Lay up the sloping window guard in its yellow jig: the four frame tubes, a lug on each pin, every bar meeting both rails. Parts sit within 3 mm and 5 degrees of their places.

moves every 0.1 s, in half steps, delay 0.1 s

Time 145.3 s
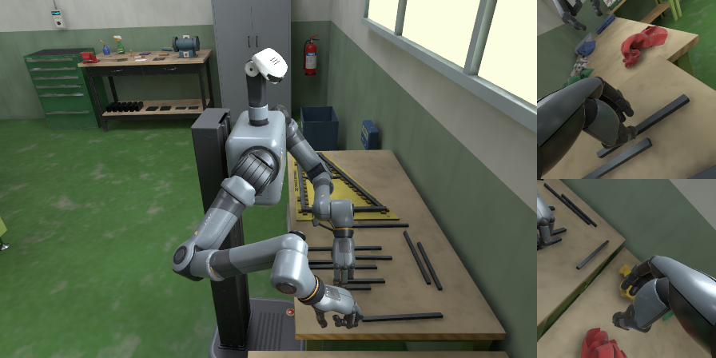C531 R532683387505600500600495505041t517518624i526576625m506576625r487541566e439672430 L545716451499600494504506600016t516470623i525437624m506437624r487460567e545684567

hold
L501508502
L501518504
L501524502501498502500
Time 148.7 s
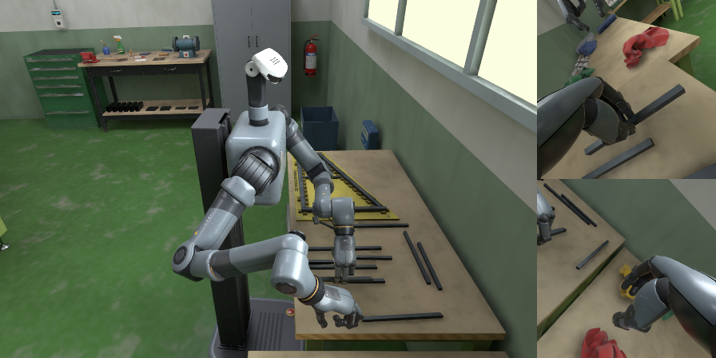C531 R532683387505600500600495505041t517518624i526576625m506576625r487541566e439671430 L547713454498600494503506600006t516464623i525442624m506442624r486458557e546683570

L556476595
L563486614499500498500
L561494622
L556498626
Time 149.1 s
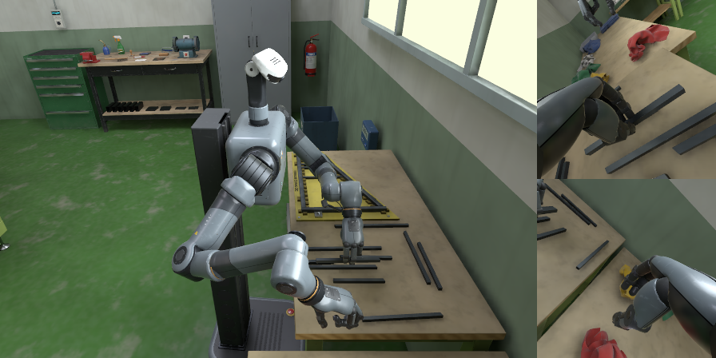C531 R532683387505600500600495505041t517518624i526576625m506576625r487541566e439672430 L559709475499600493503507600006t516464623i524442624m506442624r486458557e548681592

L549498624
L543500625502500499500
L538500627
L534500628
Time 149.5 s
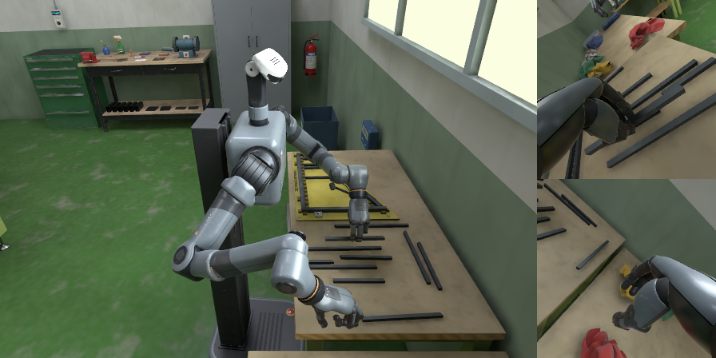C531 R532683387505600501600495505041t517518624i526576625m506576625r487541566e439672430 L569709502500600493503507600006t516464623i524442624m506442624r486458557e542674615

L527500627
L522500629502500499500
L515498628
L509498630
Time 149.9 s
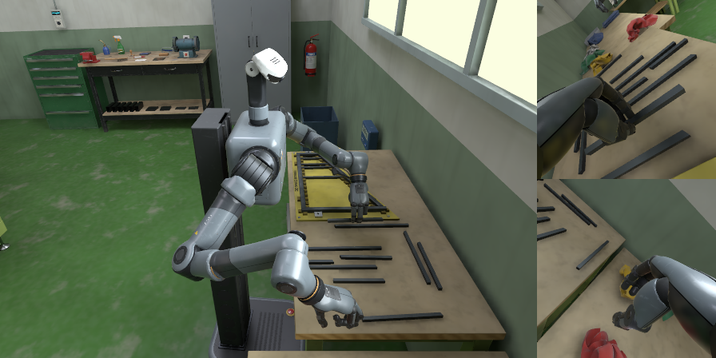C531 R532683387505600500600495505041t517518624i526576625m506576625r487541566e439672430 L574709529500600493503507600005t516464623i524442624m506442624r486458557e530661635

L503500629
L499500629e430420556
L493500630502502499500
L487500632
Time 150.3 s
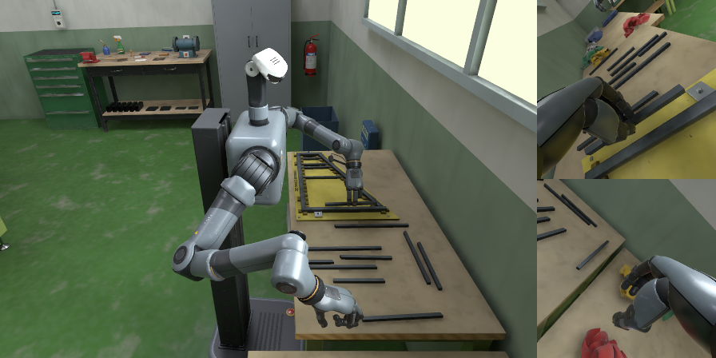C531 R532683387505600500600495505041t517518624i526576625m506576625r487541566e439671430 L575708554500600493503507600005t516464623i524442624m506442624r486458557e519648645

L480500629
L475500626e436426515
L472500621e420480509
L468500622e410514503
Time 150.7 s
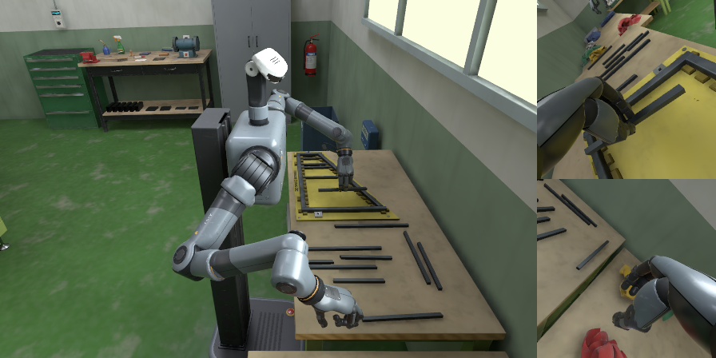C531 R532683387505600500600495505041t517518624i526576625m506576625r487541566e439672430 L570708584501600493504507600005t516464623i524442624m506442624r486458557e499630651

L462504624e417518497
L459510618e430512494
L465516596e447512493
L474518567502498499500e467506494
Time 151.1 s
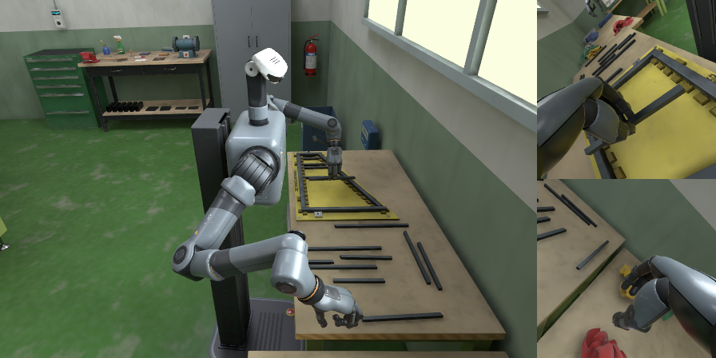C531 R532683387505600500600494505041t517518624i526576625m506576625r487541566e439671430 L562710609501600493504507600006t516464623i524442624m506442624r486458557e484634650

L485518539
L494514516502500501500
L499508504
hold
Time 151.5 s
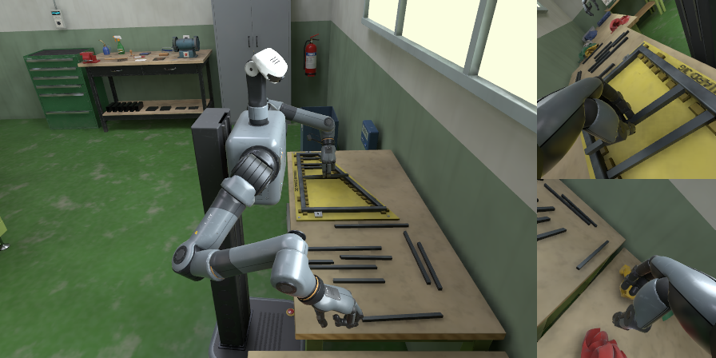C531 R532683387505600500600495505041t517518624i526576625m506576625r487541566e439671430 L559713616502600493503507600006t516464623i524442624m506442624r486458557e482634650

hold
L498506501499500498500
L496512501
L494512502
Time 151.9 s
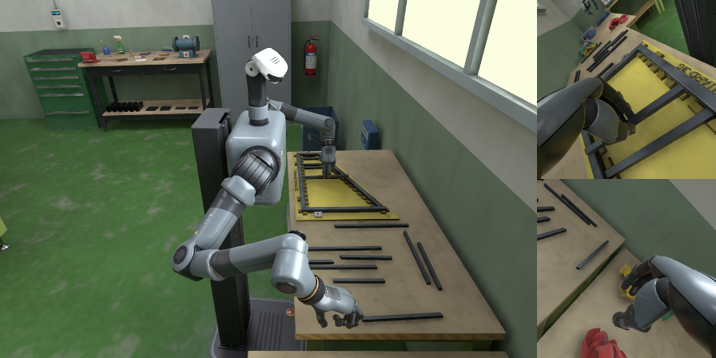C531 R532683387505600500600495505041t517518624i526576625m506576625r487541566e439671430 L559715616502600493503507600006t516464623i524442624m506442624r486458557e482635650

L494508502
L496508501501500502500
L499508502500500506500
L502508506
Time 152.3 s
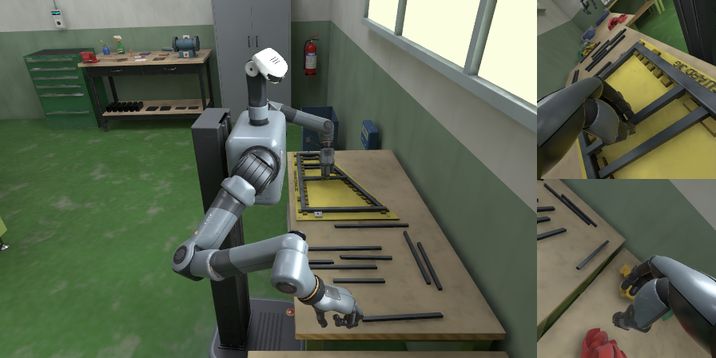C531 R532683387505600500600495505041t517518624i526576625m506576625r487541566e439671430 L558717617501600493503507600006t516464623i524442624m506442624r486458557e483636650

L503508510
L500508508501500502500
L499510504
L500508500
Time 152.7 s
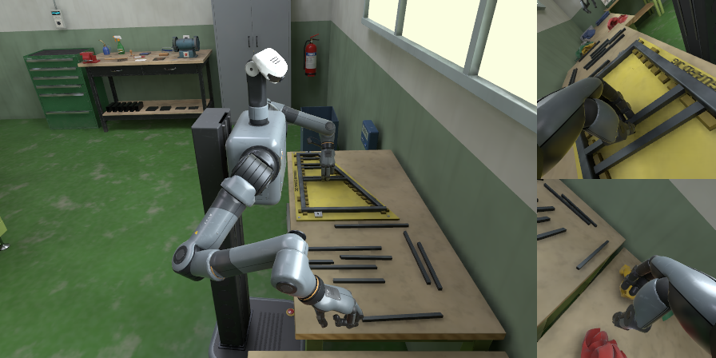C531 R532683387505600500600495505041t517518624i526576625m506576625r487541566e439671430 L558719618498600493503507600006t516464623i524442624m506442624r486458557e484637650

L500506500
hold
L500500500
hold
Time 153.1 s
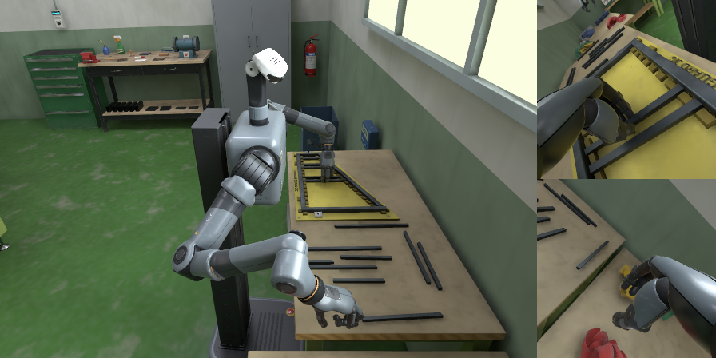C531 R532683387505600500600495505041t517518624i526576625m506576625r487541566e439671430 L558721618498600493503507600006t516464623i524442624m506442624r486458557e484637650

Lt507466482i498519491r500499499
L500500500t505473488i499515494m500513494
Lt501491497i500505498m500504498r500501500
L500500500t499500500i500499500m500499500r500501501
L500500500t500501500i500499500m500499500
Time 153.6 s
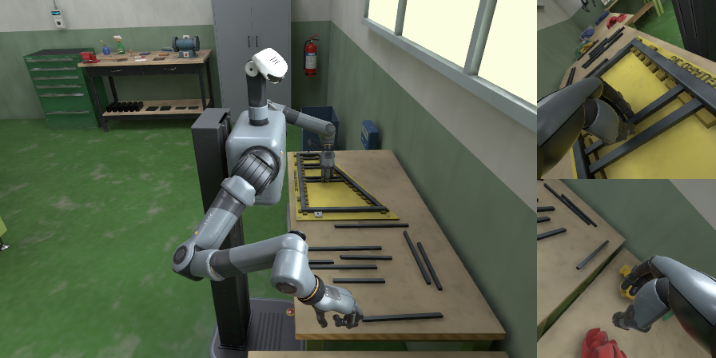C531 R532683387505600500600495505041t517518624i526576625m506576625r487541566e439671430 L558721618498600493503507600006t516465623i525442624m506442624r486457556e484637650

L500494500t500501500i500498500m500499500
L500482500t500502500i500498500m500498500
L499468498t500505500i500496500m500496500r500500501
L503456489i500497500r500501505e494480502
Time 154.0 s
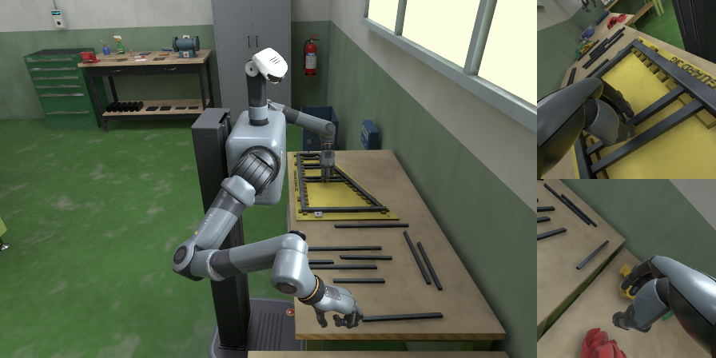C531 R532683387505600500600495505041t517518624i526576625m506576625r487541566e439671430 L558718618499600493503507600012t516467623i525438624m506439624r487458557e483636650

L512450476t500503500m500498500r500502506e505480503
L528460451r500501506e526482505
L542478425t501500500r500501504
L553490401r500500503
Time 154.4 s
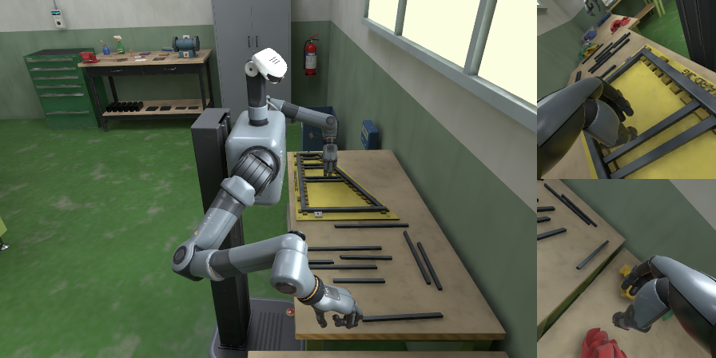C531 R531683387506600500600494505041t517518624i526576625m506576625r487541566e439672430 L562709610498600494503507600018t516471623i525436624m506436624r487460564e489632651

L555496388
L552500383
L546500382
L541498380
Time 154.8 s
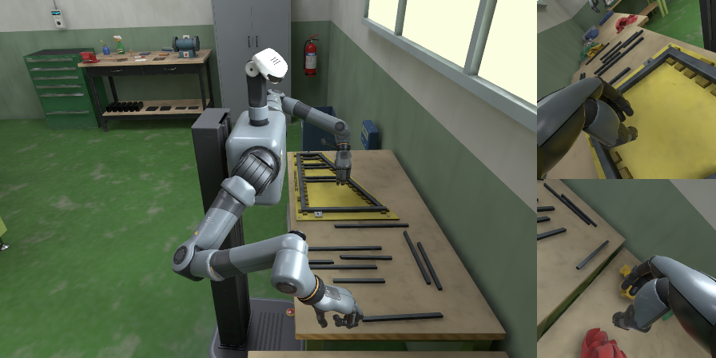C531 R532683387505600500600495505041t517518624i526576625m506576625r487541566e439672430 L574709587497600494503506600019t517471623i525436624m506436624r487460566e507633651

L536498379
L530500378
L525500375
L519498375
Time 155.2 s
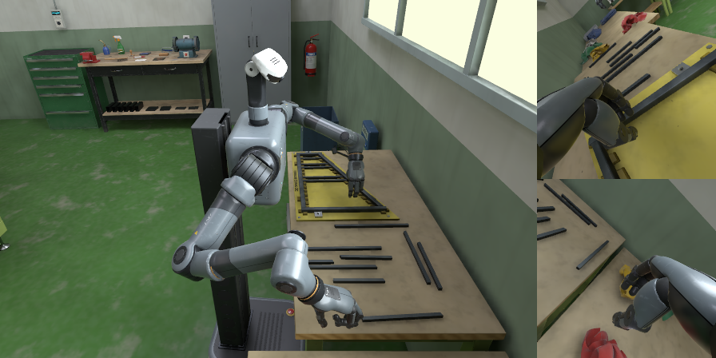C531 R532683387505600500600495505041t517518624i526576625m506576625r487541566e439672430 L581709561497600494503506600019t517471623i525436624m506436624r487460566e523649644

L513498377
L507500376
L500500376
L494500375
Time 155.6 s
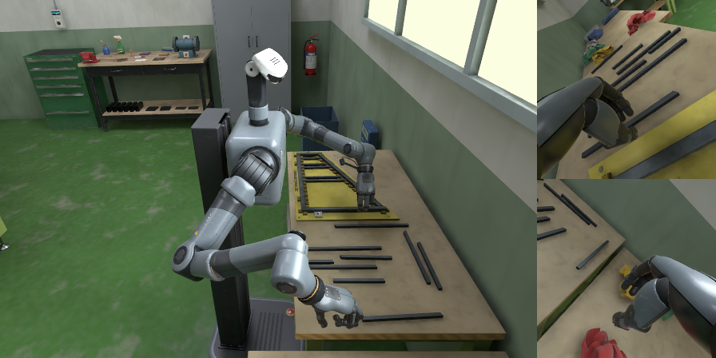C531 R532683387505600500600495505041t517518624i526576625m506576625r487541566e439672430 L584709534497600494504506600019t517471623i525436624m506436624r487460566e537662630

L490500374
L484500376498502499500
L478500376
L471500375
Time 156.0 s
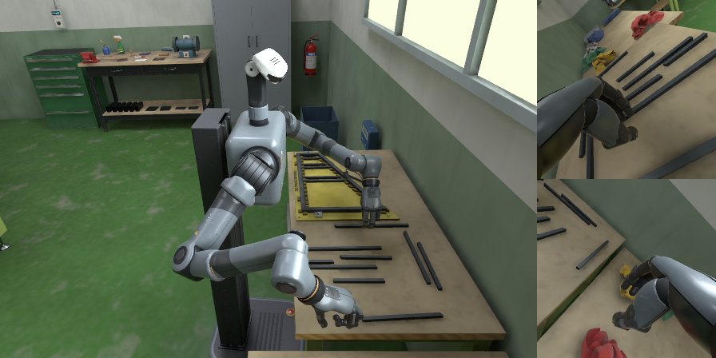C531 R532683387505600500600495505041t517518624i526576625m506576625r487541566e439672430 L581709508497600494505506600019t517471623i525436624m506436624r487460566e548670612

L467500374
L461500374
L455500375
L452506382
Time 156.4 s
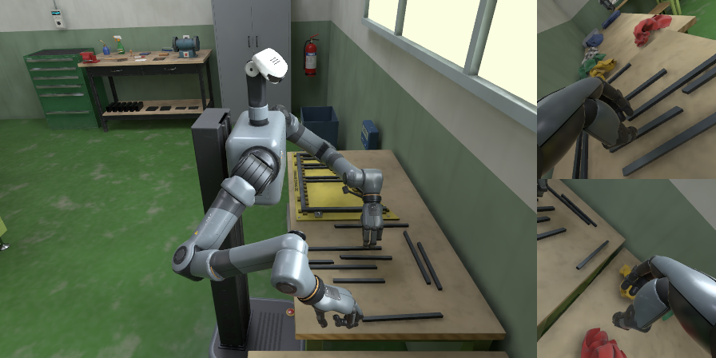C531 R532683387505600500600495505041t517518624i526576625m506576625r487541566e439672430 L574709481498600494505506600019t517471623i525436624m506436624r487460566e555675590

L454514394
L461524421
L472530447
L485526473
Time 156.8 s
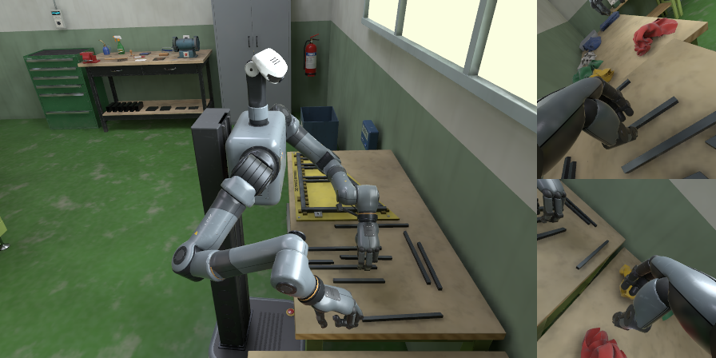C531 R532683387505600500600495505041t517518624i526576625m506576625r487541566e439672430 L565712461498600494505506600019t517471623i525436624m506436624r487460566e554677574

L496520491
hold
hold
hold
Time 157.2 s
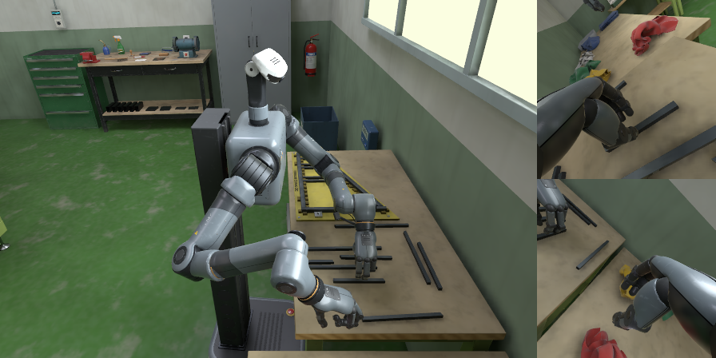C531 R532683387505600500600495505041t517518624i526576625m506576625r487541566e439672430 L564716459498600494505506600019t517471623i525436624m506436624r487460566e553678573

L500510500
L501520502502502499500
L501526502
L500526500
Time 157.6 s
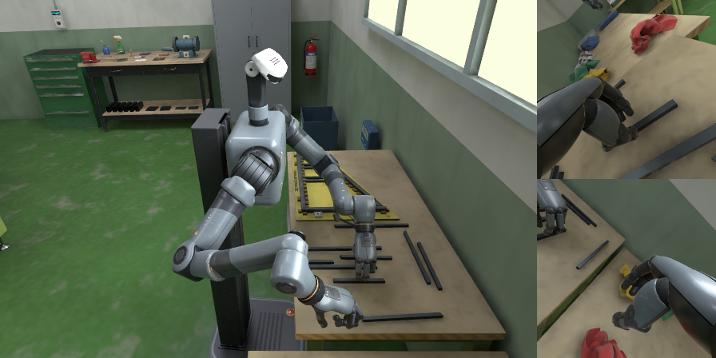C531 R532683387505600500600495505041t517518624i526576625m506576625r487541566e439672430 L564719459498600495506506600019t517471623i525436624m506436624r487460566e552678573

L498526501
L498520501
L500510500
hold
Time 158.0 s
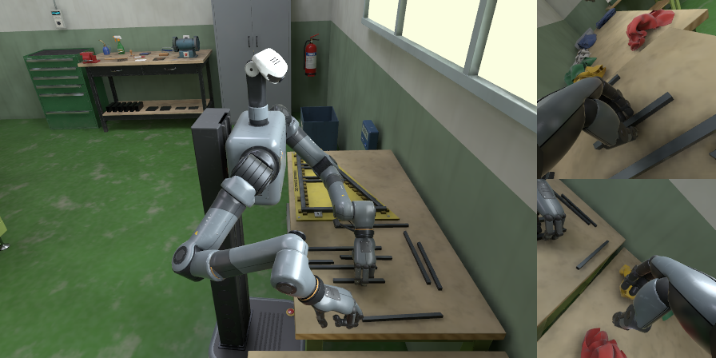C531 R532683387505600500600495505041t517518624i526576625m506576625r487541566e439672430 L564723459498600495506506600019t517471623i525436624m506436624r487460566e551679573

hold
L500504500t500496500i500504500m500504500
hold
Lt500495500i500505500m500504500
Lt500495500i500501500m500500501
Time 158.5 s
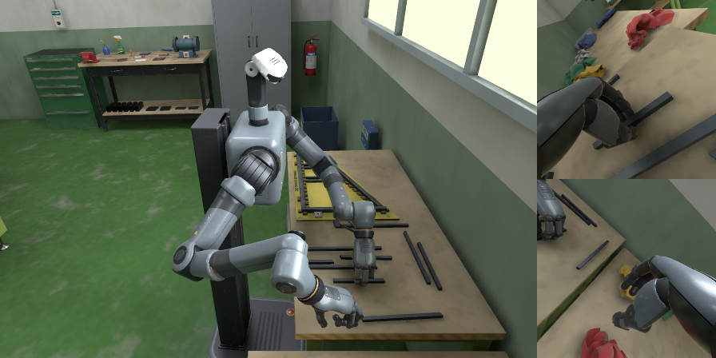C531 R532683387505600500600495505041t517518624i526576625m506576625r487541566e439672430 L564723459499600495506505600014t517469624i525439625m506439624r487460566e551679573

Lt500495500i500499500m500499500
Lt500494500
L502506499t500494500
Lt501491497i500504499m500504499
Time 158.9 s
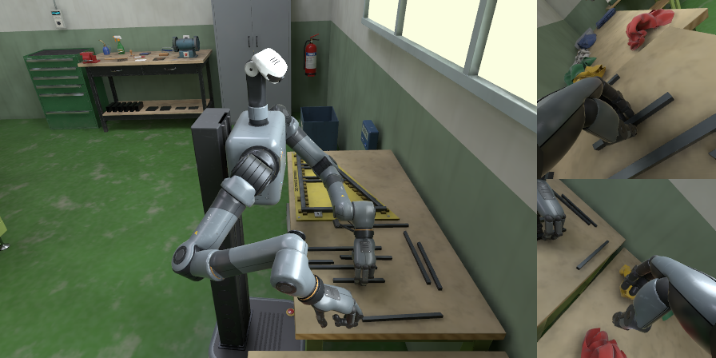C531 R532683387505600500600495505041t517518624i526576625m506576625r487541566e439672430 L564723459499600495506505600011t517466624i525439625m506439624r487460566e551679573

L501502498t502478491i499512496m500511496r500500498
L501494498t504467483i499518493m500517492r500500497
L499480498t505465481i498519492m500517491r500500497
L500466500m500518491r500500497
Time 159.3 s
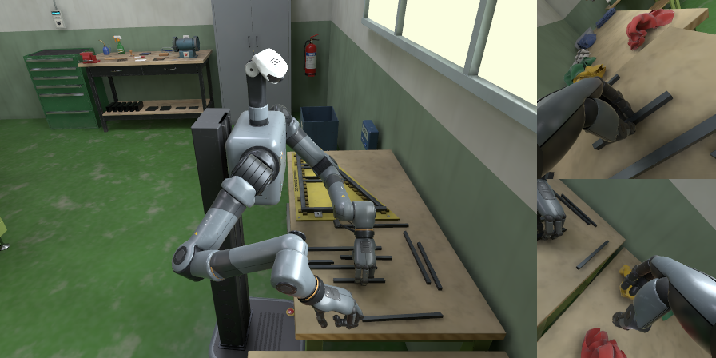C531 R532683387505600500600495505041t517518624i526576625m506576625r487541566e439672430 L564722459498600495506505600006t517462623i525440624m506440624r487459564e552679573

L499462502t505466482r500500497
L499466502i498520492r500500497
L500478500r500500497
hold
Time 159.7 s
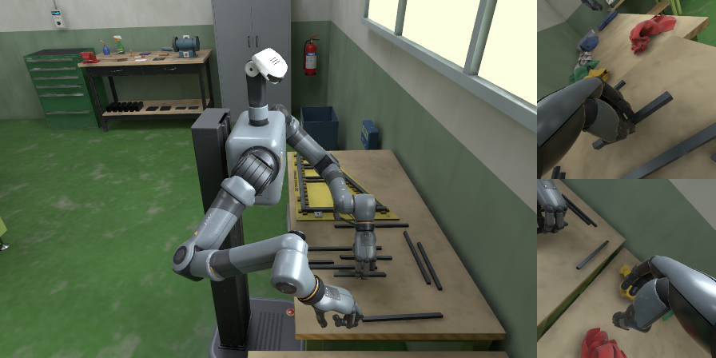C531 R532683387505600500600495505041t517518624i526576625m506576625r487541566e439672430 L564715459499600495506506600005t516462623i525440625m506440624r487459560e553677573

Lt506466482r500499498
hold
hold
L502490506r500499499
L507480517
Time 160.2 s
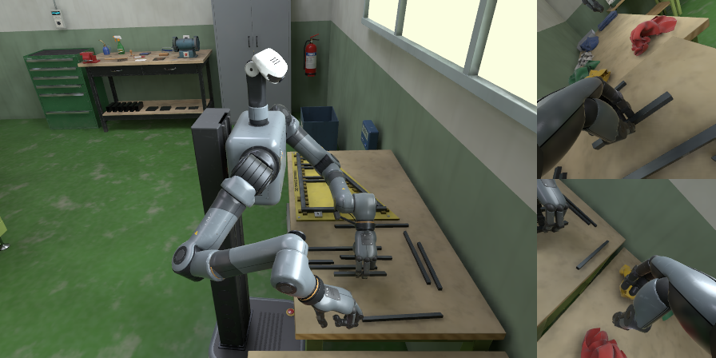C531 R532683387505600500600495505041t517518624i526576625m506576625r487541566e439672430 L564715459498600495506506600005t516463623i525440625m506441624r487458558e554677574

L517472541
L526470568
L535476594
L540486613500498500500
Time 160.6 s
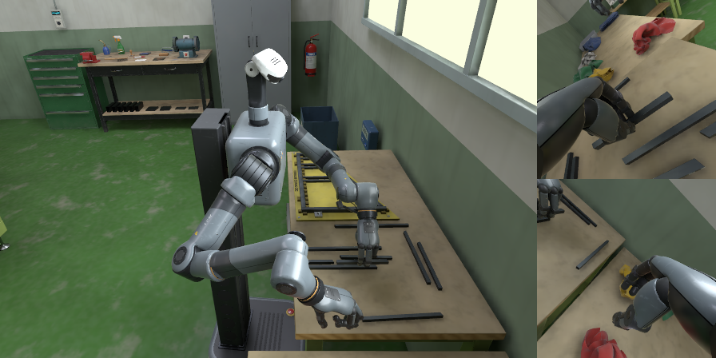C531 R532683387505600501600495505041t517518624i526576625m506576625r487541566e439672430 L568709470499600494506506600005t517463623i525440625m506441624r487458557e555676581

L538496622
L535500625
L531500624502500499500
L527500625
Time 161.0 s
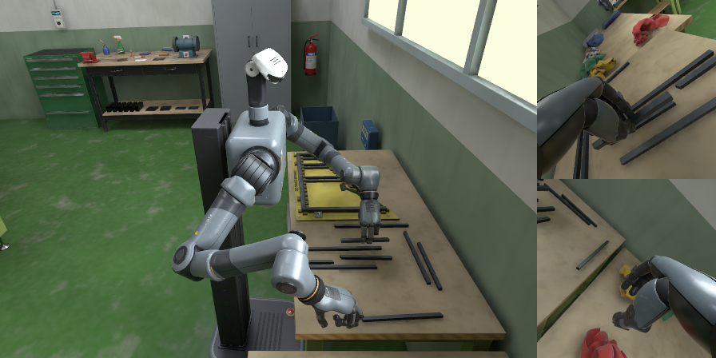C531 R532683387505600500600495505041t517518624i526576625m506576625r487541566e439672430 L577709500499600494504506600005t516463623i525440625m506441624r487458557e549672609

L522500622
L520500623
L514500623
L510500624500500500500
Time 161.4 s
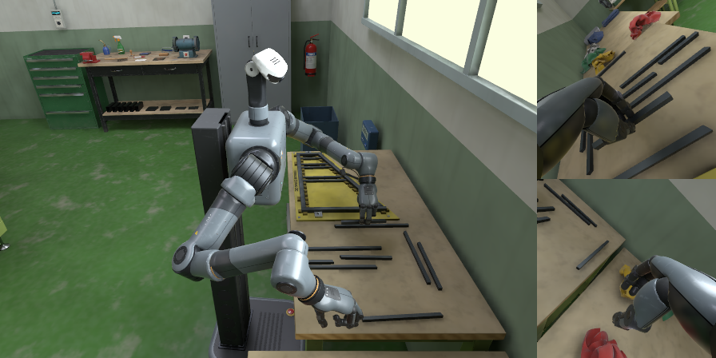C531 R532683387505600500600495505041t517518624i526576625m506576625r487541566e439672430 L581709523500600494504506600005t516463623i525440625m506441624r486458557e542665624

L505500623
L501500622t506467483i498520491m500518490r500499499
L497500623e435442552
L495500621502500499500e436436546
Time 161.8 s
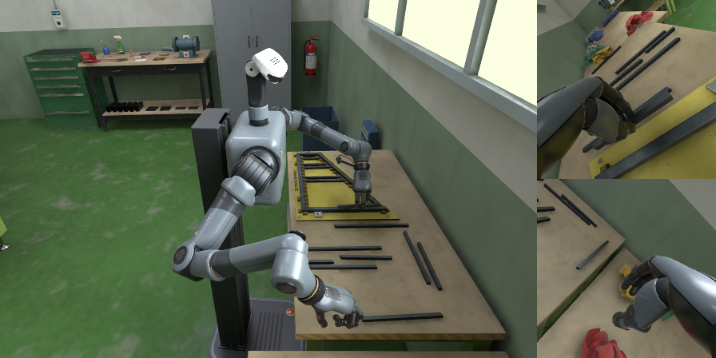C531 R532683387505600500600495505041t517518624i526576625m506576625r487541566e439671430 L582708552500600493504507600005t517463623i525441625m506441624r486457556e525650643

L489500623
L485500624
L481500623
L476500620
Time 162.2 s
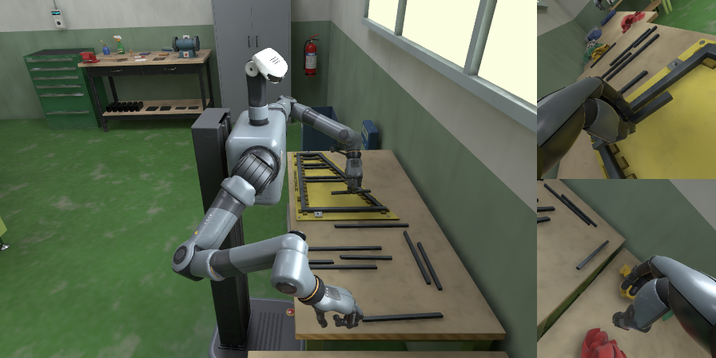C531 R532683387505600500600495505041t517518624i526576625m506576625r487541566e439671430 L579708579501600493504507600005t517463623i525441625m506441624r486457556e511634650

L472500621
L468500622
L462502622
L457502621
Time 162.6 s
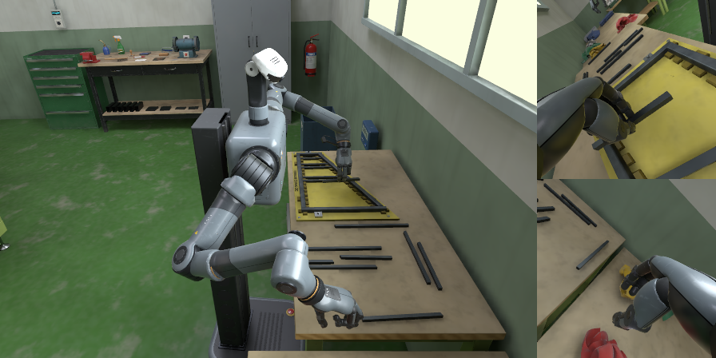C531 R532683387505600500600495505041t517518624i526576625m506576625r487541566e439671430 L572709604501600493504507600005t517463623i525441625m506441624r486457556e499624651

L454500624e432520501
L450500623e441514497
L448506617e443524494
L451510604e452538492
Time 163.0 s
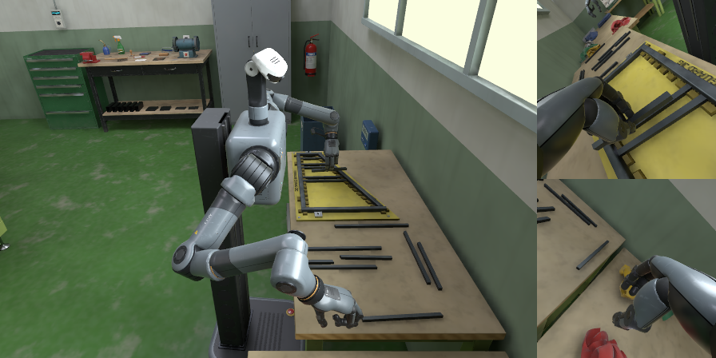C531 R532683387505600500600495505041t517518624i526576625m506576625r487541566e439671430 L561709630501600493504507600005t517463623i525441625m506441624r486457556e485629651

L461516579e469528494
L472520551e489514497
L484520527e498508499
L496512509502500499500e500502500
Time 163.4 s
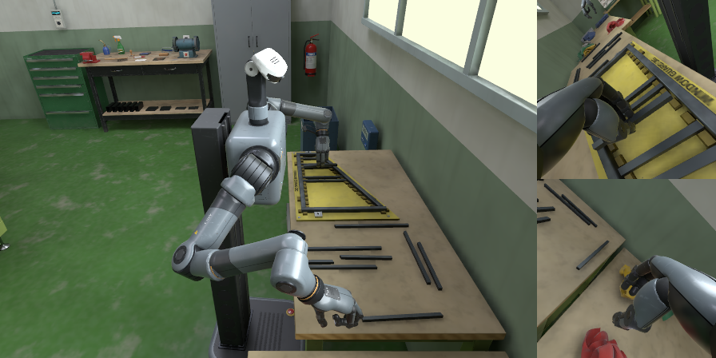C531 R532683387505600500600495505041t517518624i526576625m506576625r487541566e439671430 L555713642501600493504507600005t517463623i525441625m506441624r486457556e481634650

L501506502
hold
hold
L498506501500502500500
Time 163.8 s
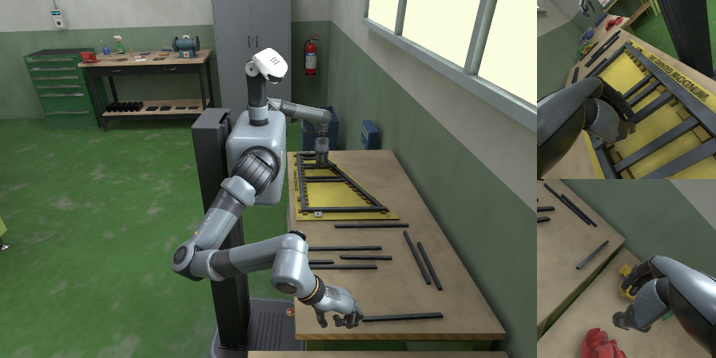C531 R532683387505600500600495505041t517518624i526576625m506576625r487541566e439671430 L555714642501600494504506600005t517463623i525441625m506441624r486457556e481634650

L496512501499504498500
L494512500
L492510500498500501500
L494508502499500504500
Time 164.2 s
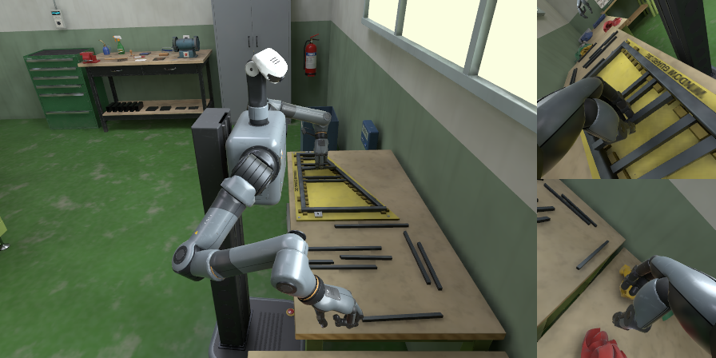C531 R532683387505600500600495505041t517518624i526576625m506576625r487541566e439671430 L554716642502600493506507600005t517463623i525441625m506441624r486457556e481635650

L501508502500500508500
L503508505
L503508510501500504500
L500508508
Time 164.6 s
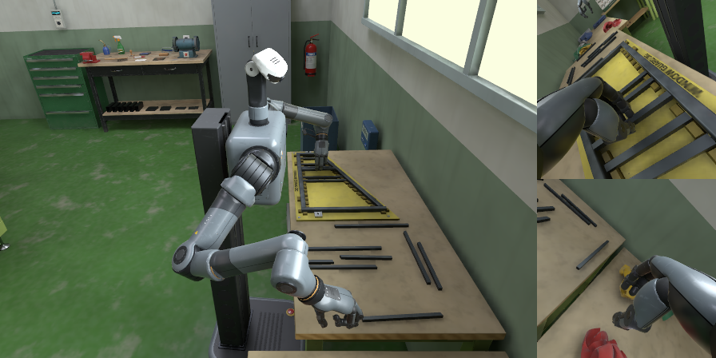C531 R532683387505600500600495505041t517518624i526576625m506576625r487541566e439671430 L554719644497600493506507600005t517463623i525441625m506441624r486457556e484636650

L499508504
L501508502
L502506499t506468484i498521491m500518490
L500504500
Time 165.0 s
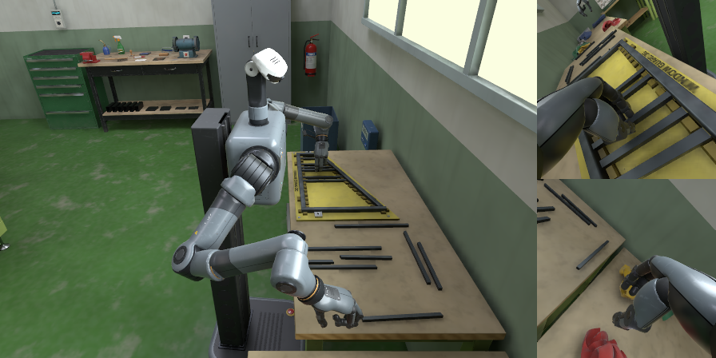C531 R532683387505600500600495505041t517518624i526576625m506576625r487541566e439671430 L554720644497600493506507600005t517463623i525441625m506441624r486457556e485637650

hold
hold
hold
L500502500t502483494i499511496m500510496
Lt500499500i500501500m500501500
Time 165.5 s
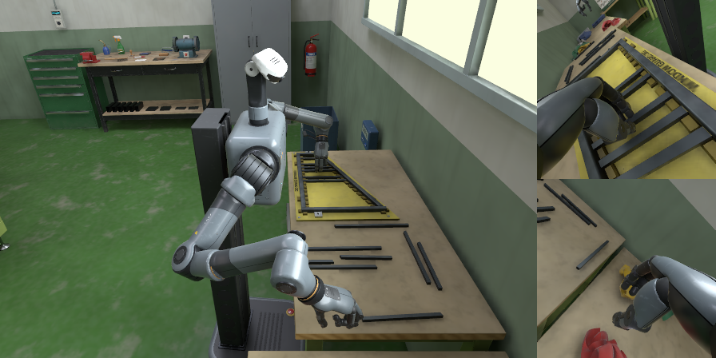C531 R532683387505600500600495505041t517518624i526576625m506576625r487541566e439671430 L554721644497600493506507600006t517463623i525441625m506441624r486457556e485637650

L500498500t500501500i500499500m500499500
L500494500t500501500i500498500m500498500
L500482500t500501499i500498499m500498499e501486502
L499468498t500502499i500498499m500498499
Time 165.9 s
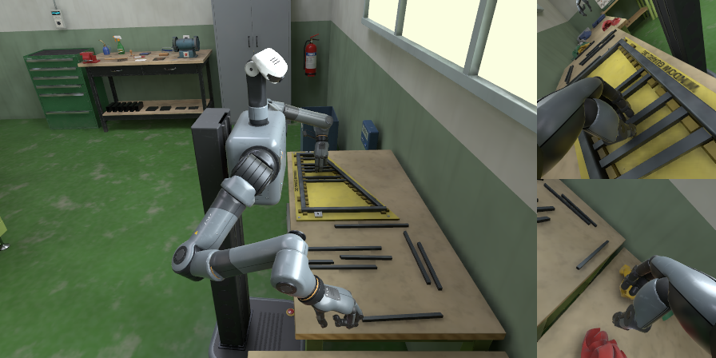C531 R532683387505600500600495505041t517518624i526576625m506576625r487541566e439671430 L554719644497600493506507600011t517466624i525439625m506439624r486457556e485636650

L505456488t500505500i500497500m500496500r500502504
L512450474m500498501r500501505
L526460448r500501505e507484502
L536478418r500501505e518486504
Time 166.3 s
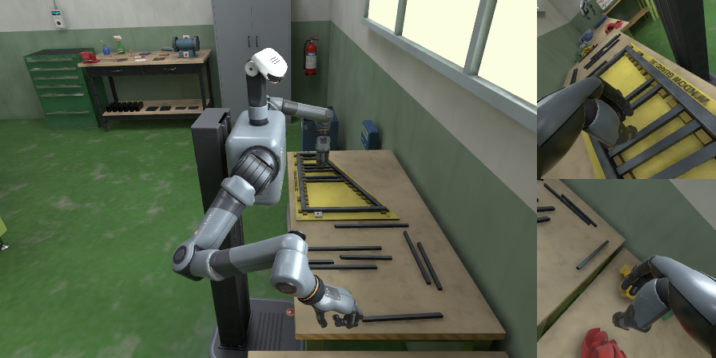C531 R532683387505600500600494505041t517518624i526576625m506576625r487541566e439671430 L557710638497600493506507600018t517470623i525436624m506436624r487458561e484632650

L546490393r500501505e530492504
L549496380r500501504e545490505
L545500372e553486505
L540500369e559488503
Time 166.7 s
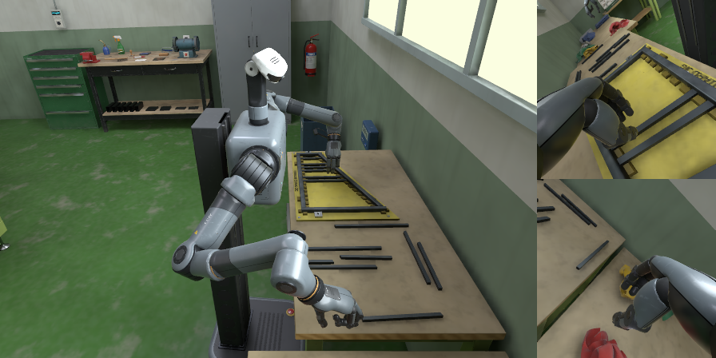C531 R532683387505600500600495505041t517518624i526576625m506576625r487541566e439671430 L567709613496600494506506600018t517471624i525436624m506436625r487460566e494629651

L534498371e560494501
Re502500499 L528498373499498496500e559504497
L524500372
L520500371
